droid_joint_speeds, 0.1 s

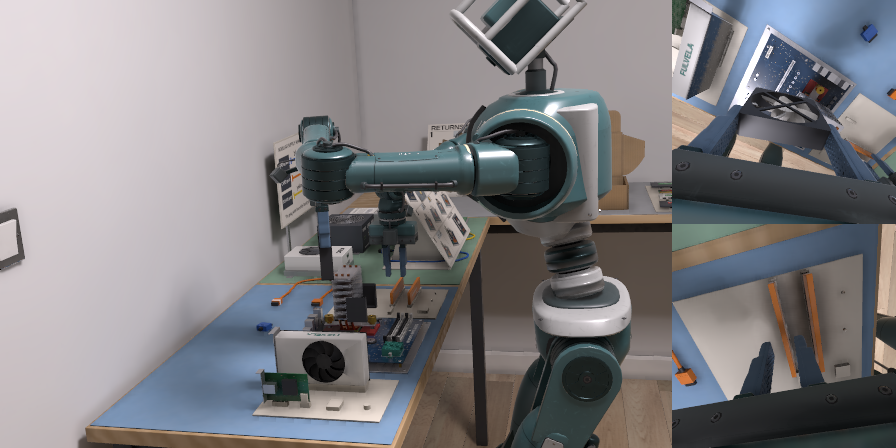R joints 70 68 -92 115 -106 75 -41, 380 -307 69, 0 0 -100, -100 1 0, 25. L joints 92 21 -84 95 -88 96 -89, 448 37 247, 1 -1 -100, 29 -96 1, 92. Torso joints 458. Base. Camera -23 1584 638, 27 -94 -22, -96 -26 -8

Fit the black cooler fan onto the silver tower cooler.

[0.00, 0.00, 0.00, 0.00, 0.00, 0.00, 0.00, 0.77, 0.04, -0.29, 0.04, 0.48, 0.07, 0.05, 0.15, 0.22, 0.000, 0.000, 0.000, 0.00]
